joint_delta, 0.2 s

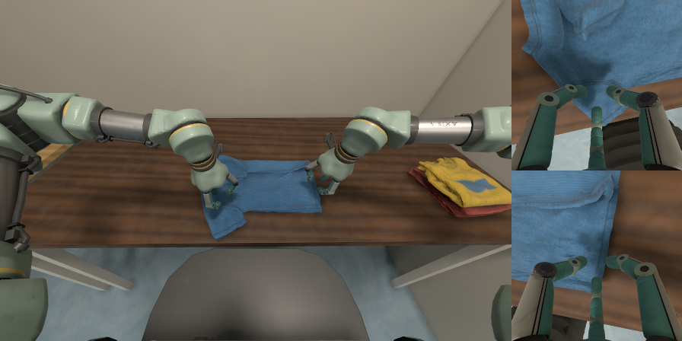R joints 111 50 -114 121 -114 76 -16, 474 -208 862, 23 14 -96, -38 -90 -22, 34, tips 0 -25 146, 22 12 146, -21 12 146. L joints 106 35 -104 124 -113 87 -8, 416 106 866, 10 -9 -99, 31 -94 12, 34, tips 0 25 147, 21 -13 146, -21 -12 146. Torso joints 248. Base. Head 0 45. Camera 107 -1 1286, 70 0 -71, 0 -100 0

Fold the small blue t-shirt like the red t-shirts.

R515486488499542521390501t500501500i500500500m500500500 L500495507526505522564501t500500500i500500500m500500500 B500500500
